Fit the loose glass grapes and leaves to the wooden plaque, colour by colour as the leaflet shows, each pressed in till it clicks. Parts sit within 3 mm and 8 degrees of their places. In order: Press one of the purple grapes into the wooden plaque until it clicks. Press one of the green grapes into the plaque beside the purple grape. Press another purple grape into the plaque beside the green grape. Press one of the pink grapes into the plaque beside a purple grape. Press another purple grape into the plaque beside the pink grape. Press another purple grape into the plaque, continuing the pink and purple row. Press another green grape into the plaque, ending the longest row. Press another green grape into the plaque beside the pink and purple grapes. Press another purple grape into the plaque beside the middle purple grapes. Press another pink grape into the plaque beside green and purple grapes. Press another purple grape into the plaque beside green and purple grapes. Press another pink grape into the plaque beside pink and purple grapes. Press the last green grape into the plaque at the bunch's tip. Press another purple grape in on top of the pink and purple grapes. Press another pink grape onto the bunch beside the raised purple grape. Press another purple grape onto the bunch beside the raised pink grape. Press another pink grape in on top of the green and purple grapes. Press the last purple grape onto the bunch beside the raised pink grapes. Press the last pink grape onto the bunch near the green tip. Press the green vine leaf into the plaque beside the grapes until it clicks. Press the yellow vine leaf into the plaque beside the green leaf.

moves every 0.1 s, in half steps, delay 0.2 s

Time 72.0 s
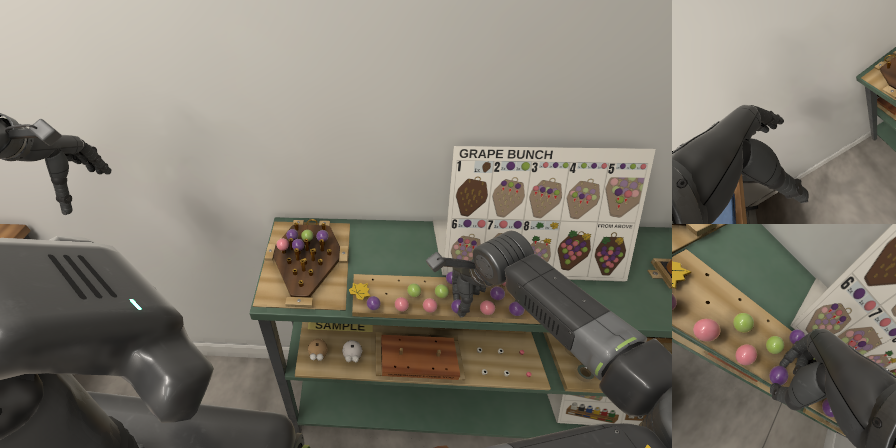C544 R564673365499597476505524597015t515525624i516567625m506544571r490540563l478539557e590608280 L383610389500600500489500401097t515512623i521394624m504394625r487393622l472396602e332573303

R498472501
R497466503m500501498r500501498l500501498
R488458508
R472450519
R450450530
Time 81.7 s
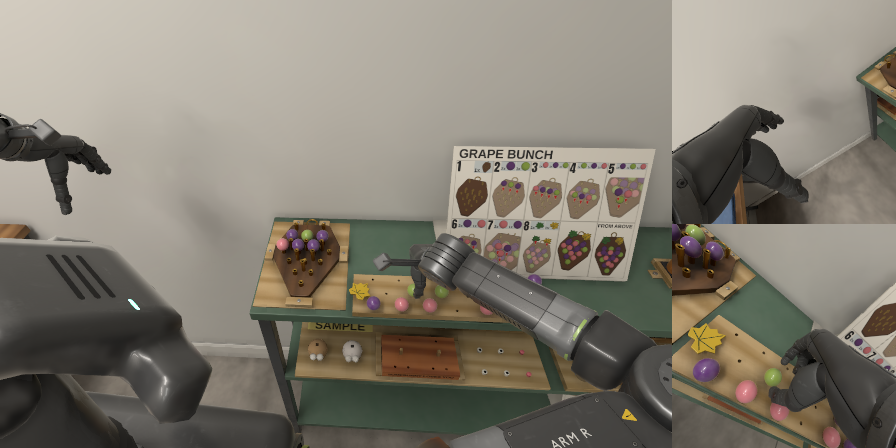C544 R542669375500600500505500600023t515521625i515573625m507544574r490541566l479539559e587605288 L383610389500600500489500401097t515512623i521394624m504394625r487393622l472396602e332573303

R500508500t500504500i500495500
Rt500506499i500494499m500500499r500500499l500500499
Rt500506498m500500497r500500497l500500497
Rt500508498i500494498
Ri501494499m500500497r500500497l501500497
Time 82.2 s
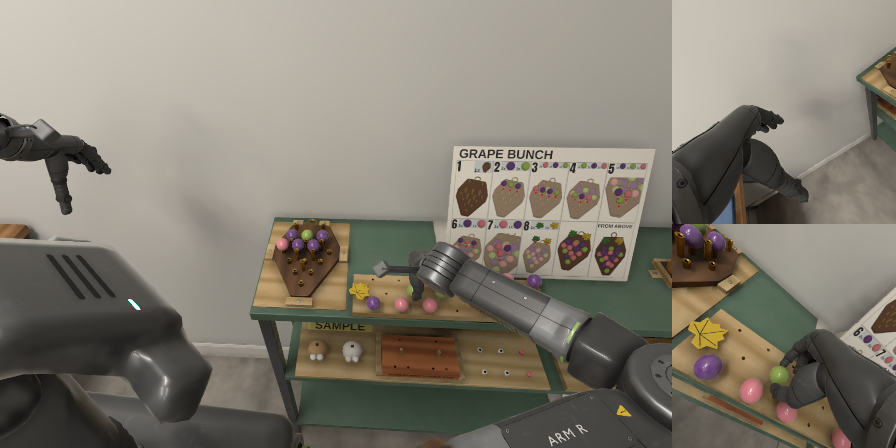C544 R542673375500600500505500600015t515526625i515568625m507544573r490541565l479539559e587606289 L383610389500600500489500401097t515512623i521394624m504394625r487393622l472396602e332573303

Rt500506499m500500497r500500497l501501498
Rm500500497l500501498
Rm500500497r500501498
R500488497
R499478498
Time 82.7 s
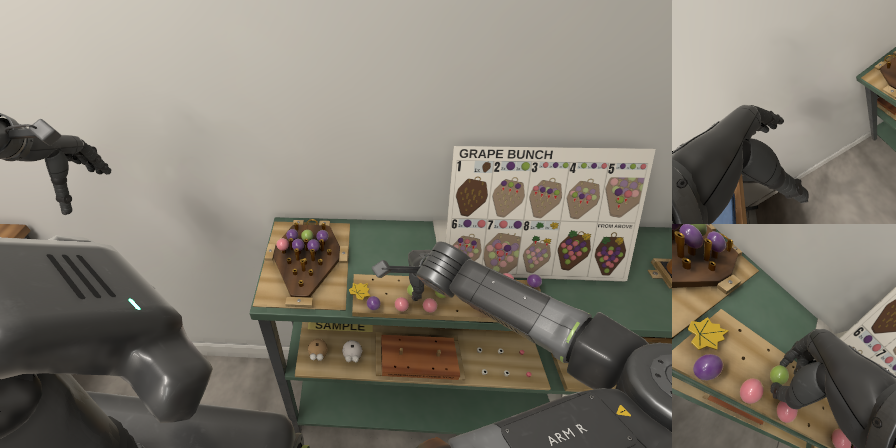C544 R542673375500600500505500600014t515527624i515568626m507544568r490541561l479540555e587606289 L383610389500600500489500401097t515512623i521394624m504394625r487393622l472396602e332573303

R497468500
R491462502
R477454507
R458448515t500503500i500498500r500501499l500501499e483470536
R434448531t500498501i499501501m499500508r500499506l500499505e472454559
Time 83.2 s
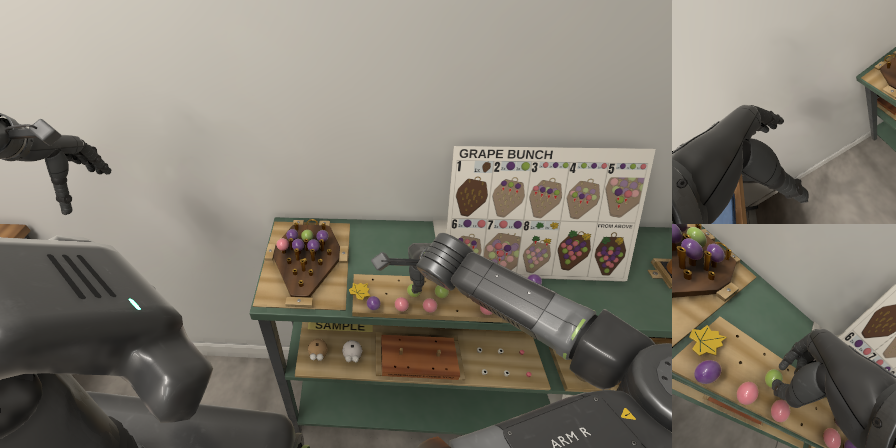C544 R541667376500600500505500600006t515532623i516562625m507544567r490541560l479540554e587605289 L383610389500600500489500401097t515512623i521394624m504394625r487393622l472396602e332573303

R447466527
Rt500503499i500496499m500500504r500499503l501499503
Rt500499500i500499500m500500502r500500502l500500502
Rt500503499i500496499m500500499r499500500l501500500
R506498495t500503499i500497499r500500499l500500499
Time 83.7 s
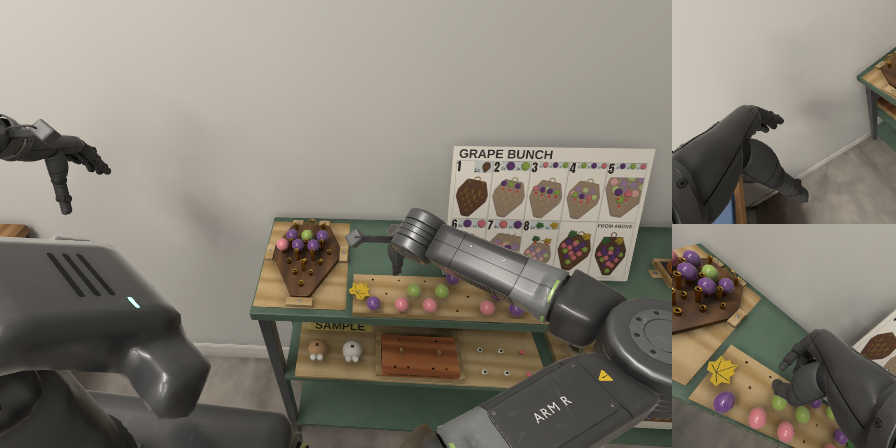C544 R530659380501600500505500600004t515533624i516561625m506544573r490540565l479539559e583598298 L382611389500600500489500401097t515512623i521394624m504394625r487393622l472396602e332573303

R518500490t500499500i500501500r500500499l500500499
R535504483t500491501i500510501m500500501r500500501l500500501
R551514474t500486501i499514501
R554522474t500489501
R538528480
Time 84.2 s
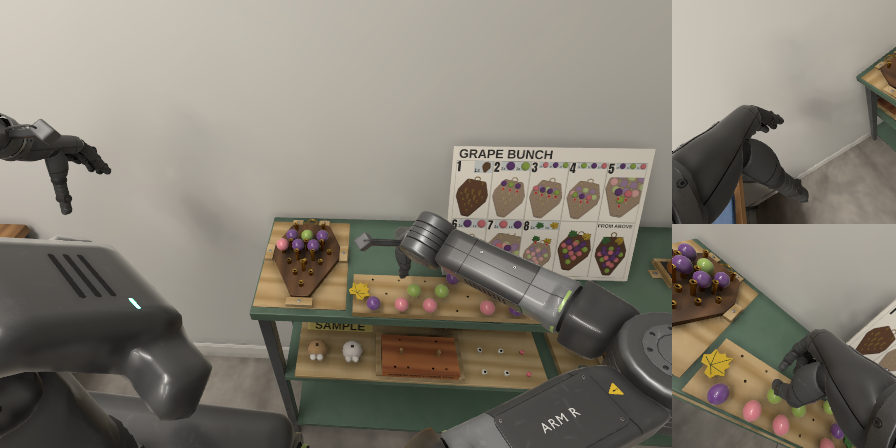C544 R535659378500600500505500600010t515529624i516565625m506544573r490540565l479539559e584600295 L382611389500600500489500401097t515512623i521394624m504394625r487393622l472396602e332573303

R521526490
R505516496
hold
hold
hold
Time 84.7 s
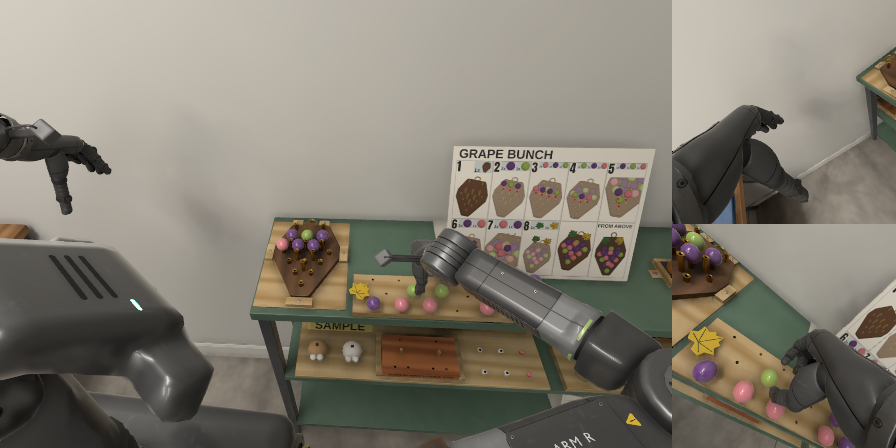C544 R542665375500600500505500600022t515521624i515573625m506544574r490540566l479539560e588605288 L383610389500600500489500401097t515512623i521394624m504394625r487393622l472396602e332573303

R500514500
R500530500
R499540498
R500534500t500503500i500498500
R499522498t500509500i500492500
R500508500t500504500i500495500
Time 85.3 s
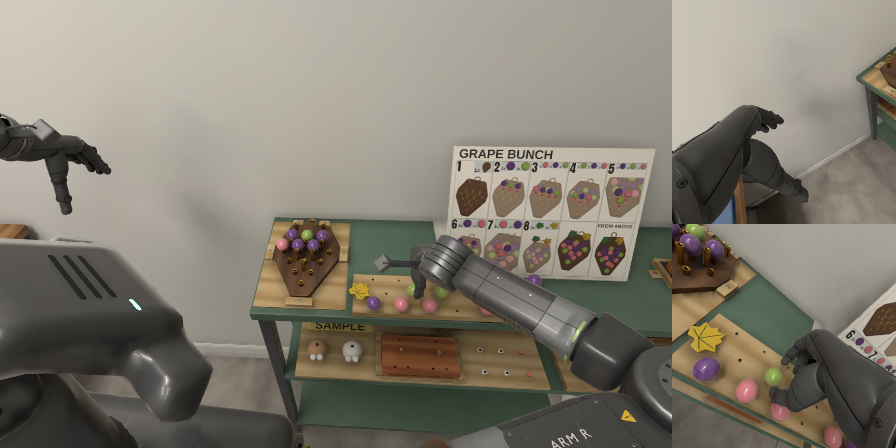C544 R542670375500600500505500600023t515521624i515573625m506544574r490540566l479539560e587606288 L383610389500600500489500401097t515512623i521394624m504394625r487393622l472396602e332573303

Rt500506499i500495499m500500499r500500498l500500498
Rt501505499i501495499m500500497r500500497
Rt501506499i501495499l501500497
Rm500500497r500500497
Rt500506499i500495499m500500497r500500497l501501498
